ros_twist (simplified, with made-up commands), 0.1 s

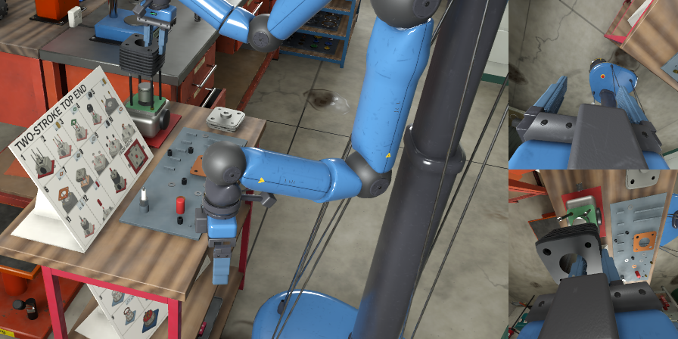R 597 -353 1092, 7 -1 -100, -98 20 -7, 31. L 348 346 990, 0 0 -100, 17 -99 0, 94. Base. Camera 309 1145 1775, -1 -81 -58, -100 -4 8

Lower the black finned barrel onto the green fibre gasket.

right_twist: {linear: {x: 0.006, y: -0.089, z: -0.020}, angular: {x: 0.08, y: 0.20, z: 0.00}}
right_gripper: {position: 0.000}
left_twist: {linear: {x: 0.000, y: 0.000, z: 0.000}, angular: {x: 0.00, y: 0.00, z: 0.00}}
left_gripper: {position: 0.094}
cmd_vel: {linear: {x: 0.000, y: 0.000}, angular: {z: 0.00}}
